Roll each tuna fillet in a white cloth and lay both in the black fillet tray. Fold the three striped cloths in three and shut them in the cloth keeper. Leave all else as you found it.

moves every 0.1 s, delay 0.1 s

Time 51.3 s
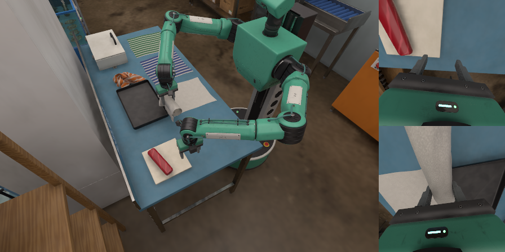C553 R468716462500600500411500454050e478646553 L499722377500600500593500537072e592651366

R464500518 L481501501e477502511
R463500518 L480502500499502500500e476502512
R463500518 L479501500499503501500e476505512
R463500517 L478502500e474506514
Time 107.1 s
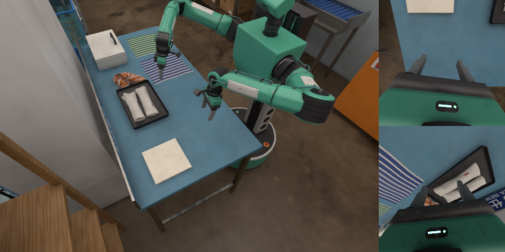C553 R459698503484598494503495400077e484640598 L521697421482598490470504595079e604627370

R511493507501488502500
R510493506501489502503
R509494505500491501500
R507496504500493501500
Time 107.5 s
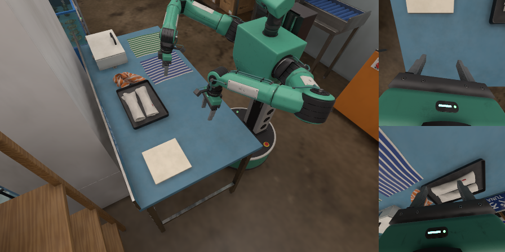C553 R463696506482598492522496403077e486640603 L521697421482598490470504595079e604627370

R505497503500495501500
R504498502
R502498501500499500500
R501499500
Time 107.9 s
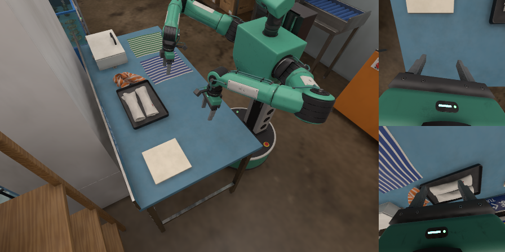C553 R465695507481598490530496405080e487641605 L521697421482598490470504595079e604627370

hold
hold
hold
B500497500
B501492500
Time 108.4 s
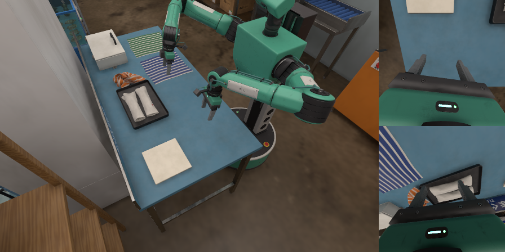C553 R465695507481598490530496405080e487641605 L521697421482598490470504595079e604627370

B501486500
B501480500
B502475500
B503470500
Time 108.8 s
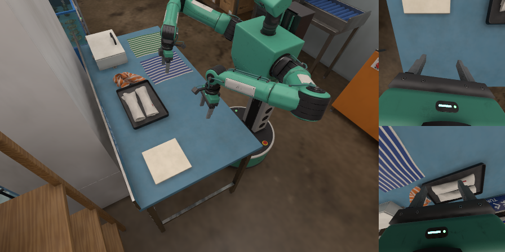C553 R463694511481598490530496405080e484641610 L519697425482598490470504595079e601627374

B503464500
B503460501
L501499502 B503455501
B504450500
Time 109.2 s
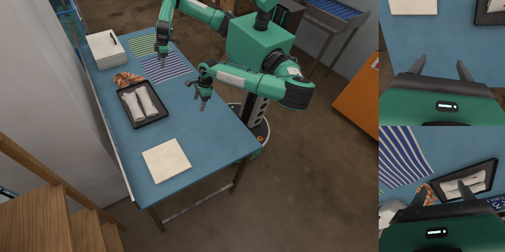C553 R455695524481598490530496405080e476641622 L511697438482598490470504595079e593627387

B504446500
B504442500
B504439500
B505436500
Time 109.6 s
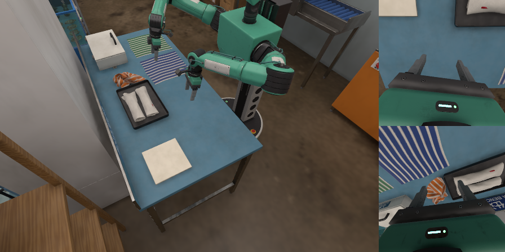C553 R442695544481598490530496405080e463641642 L499697457482598490469504595079e581627407

B506433501
B506431501
B505429500
B505428500
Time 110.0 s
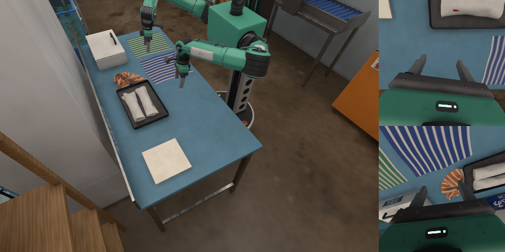C553 R427694568481598490530496405080e448641666 L483697482482598490469504595079e566627431

B506426501
B506425501
B505425500
B505427500
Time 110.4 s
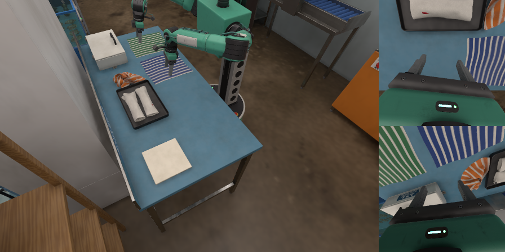C553 R410694595481598490530496405080e431641693 L467697509482598490469504595079e549627458

B506427500
B506428501
B505430500
B505432500
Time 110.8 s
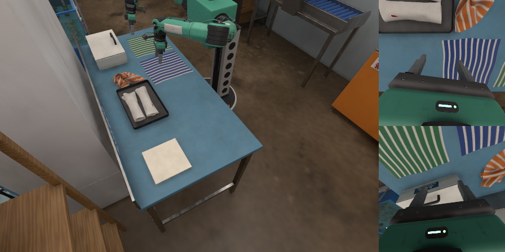C553 R393695622482598490530496405080e414641720 L450697536482598490469504595079e532627485

B505434500
B505438501
B504441501
B504444500
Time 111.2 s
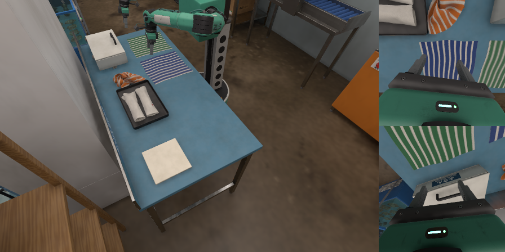C553 R378695646482598490531496405080e398641744 L434697560482598490469504595079e517627509

B504448500
B504453500
B503458500
B503463500
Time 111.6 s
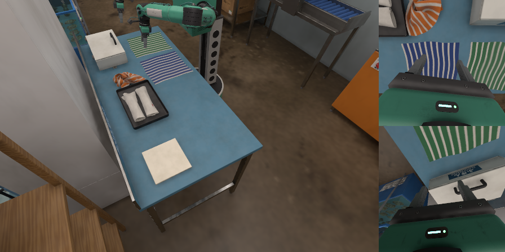C553 R365695665482598490531496405080e386641763 L422697579482598490469504595079e505627529

B503467501
B502473500
B501478500
B501484500
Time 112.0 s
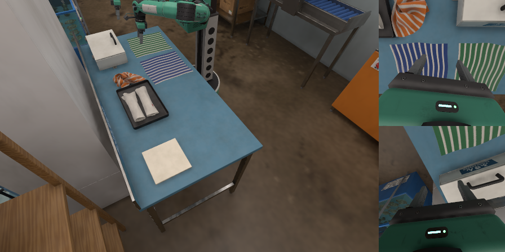C553 R358695677482598490531496405080e378641775 L414697591482598490469504595079e497627541

B501489500
hold
hold
hold
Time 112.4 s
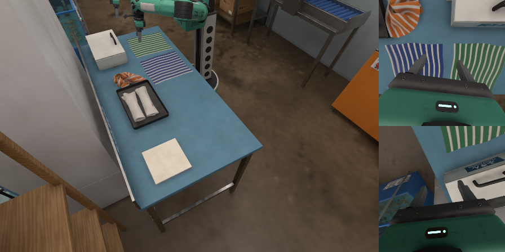C553 R355695682482598490531496405080e376641780 L412697596482598490469504595079e495627545

hold
hold
hold
hold
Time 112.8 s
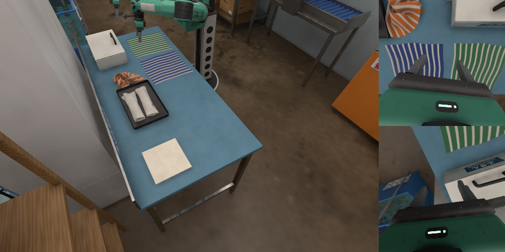C553 R355695681482598490531496405080e376641780 L412697595482598490469504595079e495627545

hold
R501499497499502500497 L499497500499502500500
R501500495498505500496 L496495500497504500496
R501501493497507500500 L494494500496506501500
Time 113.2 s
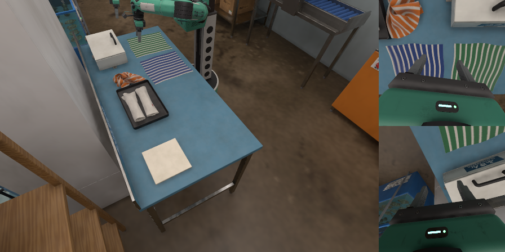C553 R355695681481598489529495404076e376641779 L411696595482598489471505595079e494627545

R501501491497508500497 L492492499495508501500
R502500488496509500500 L491490499494509501500
R502500487495510500497 L490490499493510501495
R501501486495512500500 L488489499492511501500
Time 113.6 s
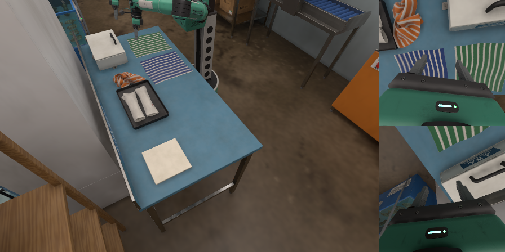C553 R355695676480597487516490402070e375641777 L407693595479596484482512598070e492625547

R500501485494513500497 L487488499492512501500
R501501484494513500500 L486487499491513501500
R501501483494514500497 L485486498491514502495e491491509
R501501482493515501500 L484486499491515502500
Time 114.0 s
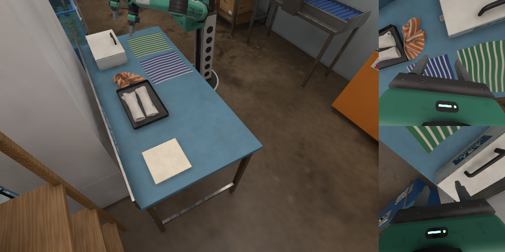C553 R355696669477596483497482402064e373641773 L401688594474594476501525597065e488622550

R501502482493516501497 L484485498490515502500
R501502482493516500500e497497485 L483485499490515502500
R501501481493516500500 L483485499490515501496
R500501481493516500500 L483484499489515501500
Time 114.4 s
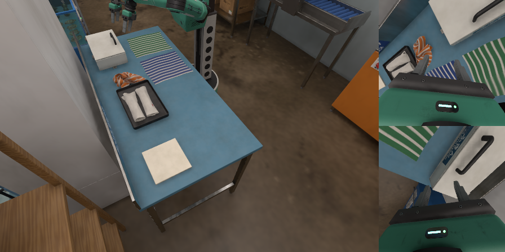C553 R355697661472594479474472408061e371640767 L393682594466589470522539590061e485619553

R501502481493516500497 L483484499489515502497
R501502482493516500500 L483484500490515502500
R501502482493515500497 L483484499490515502500e496495506
R501501482493515500500 L484485500490515502500e496495506
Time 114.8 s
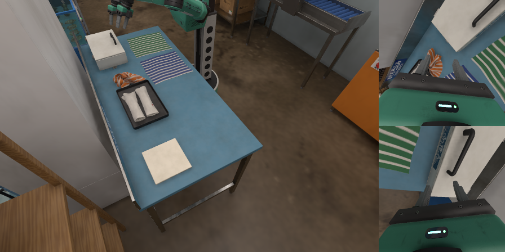C553 R354698653467592477452463420055e370640759 L385675593457583465540552576058e483616556

R500501483493515501497 L484485500491514502495e496497504
R501501484493514501500 L485486500491513501500
R501501485494513500497 L486487500492513501500
R500501487495512500500 L487488500492512501500
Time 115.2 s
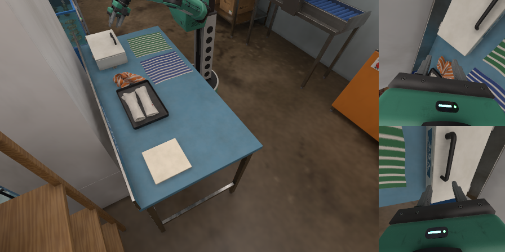C553 R354699646462589476437455437049e369640752 L378669593448577464553562558053e481614558

R500501488495511500497 L488489500493511502495
R501501489495510500500 L490490501494510502500
R501500490496509500497 L491490501494509501500
R501500492497508500500 L493492501495507501500
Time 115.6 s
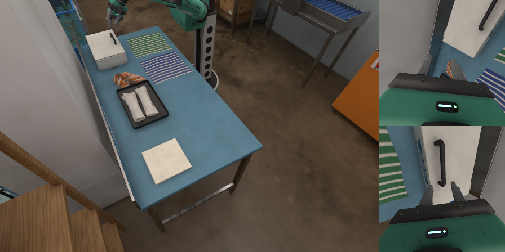C553 R354700640458588476427452451043e368640746 L373665593441573466560568542048e481614559

R501500494497506500497e501497490 L494493500496505501496
R501499496498504500500e501497493 L496495500497504500500
R501499498e500501495
R501500499500501500500 L500498501
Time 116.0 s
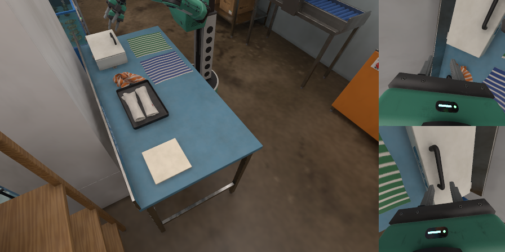C553 R354700638456587477424450459040e369639743 L370663593438571466563570534044e480614559

hold
L501499501
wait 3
R499502500500500501497
R497506499499500501496
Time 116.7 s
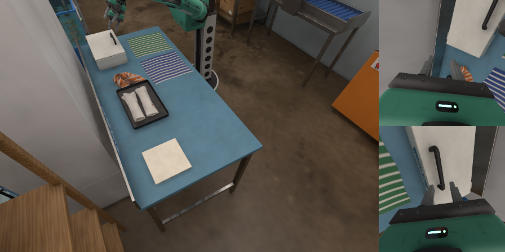C553 R354701637456587477423450459040e368640742 L370663593438571466562571534044e480614559

R495511497
R493513496500500500500
R493515496
R493516496500500500497
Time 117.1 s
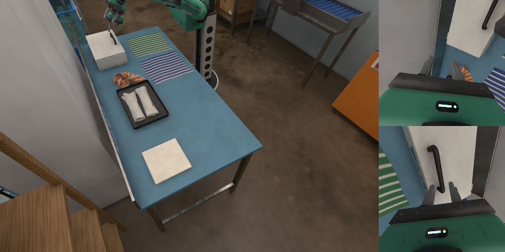C553 R351705636456586476424450459036e368642741 L370663593438571466562571534044e480614559

R493515496500500500496
R494513497500500500497
R496509498
R497506499
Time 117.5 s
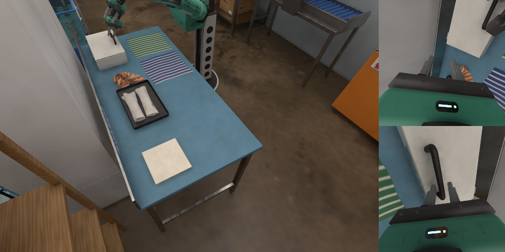C553 R348712634456587477423450459030e367646738 L370663593438571466562571534044e480614559

hold
hold
R501499500
hold
R501499500500500500470
